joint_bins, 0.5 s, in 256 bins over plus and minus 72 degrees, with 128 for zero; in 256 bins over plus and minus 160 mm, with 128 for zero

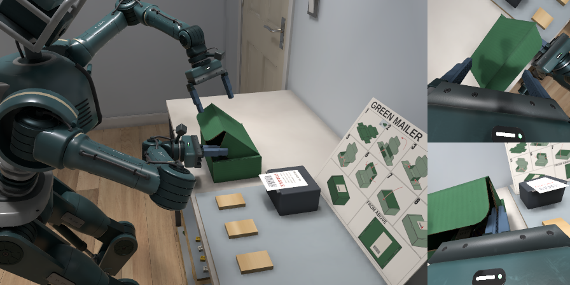R joints 70 23 -107 116 -20 -99 105, 504 -50 886, 99 -3 -10, -3 -100 -3, 2. L joints 122 35 -115 101 109 -56 -5, 510 82 988, 29 -31 -91, -89 -43 -14, 110. Torso joints 310. Base. Camera 267 -1030 1479, 18 85 -49, 98 -21 0

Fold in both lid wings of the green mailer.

128 128 128 128 128 128 128 0 120 106 134 95 149 96 94 255 128 128 128 128
